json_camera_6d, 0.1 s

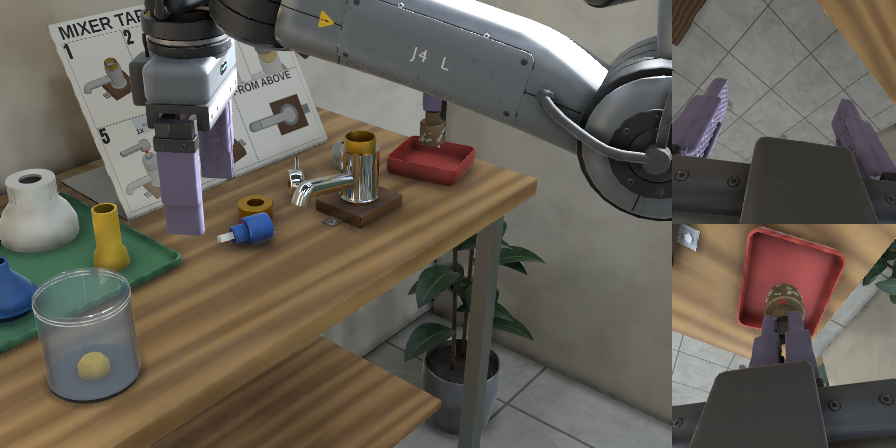R 155 -197 1369, 0 88 48, 4 -48 88, 9. L -112 -29 718, 0 88 48, 12 -48 87, 94. Base. Camera 1453, 0 -88 -48
{"right": {"position": [0.155, -0.197, 1.369], "rotation": [-0.999, -0.019, 0.036, 0.041, -0.477, 0.878], "gripper": 0.009}, "left": {"position": [-0.112, -0.029, 0.718], "rotation": [-0.993, -0.057, 0.105, 0.119, -0.475, 0.872], "gripper": 0.094}, "base": [0.000, 0.000, 0.000]}

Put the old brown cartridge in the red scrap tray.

{"right": {"position": [0.155, -0.193, 1.371], "rotation": [-0.999, -0.019, 0.036, 0.041, -0.477, 0.878], "gripper": 0.000}, "left": {"position": [-0.112, -0.029, 0.718], "rotation": [-0.993, -0.057, 0.105, 0.119, -0.475, 0.872], "gripper": 0.094}, "base": [0.000, 0.000, 0.000]}
